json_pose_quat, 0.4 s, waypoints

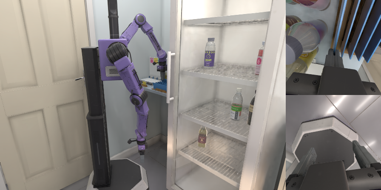R 200 -89 469, 0 0 -100, 0 -100 0, 94. L 442 309 983, 6 4 -100, -82 -56 -7, 3. Base. Camera 109 -1268 1341, 9 95 -30, 99 -10 -2
{"right": {"position": [0.200, -0.089, 0.469], "rotation": [0.000, 1.000, 0.000, 0.000], "gripper": 0.094}, "left": {"position": [0.442, 0.309, 0.983], "rotation": [0.030, -0.883, 0.467, -0.016], "gripper": 0.003}, "base": [0.000, 0.000, 0.000]}

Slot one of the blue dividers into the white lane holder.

{"right": {"position": [0.199, -0.089, 0.469]}, "left": {"position": [0.397, 0.339, 1.031], "rotation": [0.031, -0.884, 0.465, -0.017], "gripper": 0.000}}
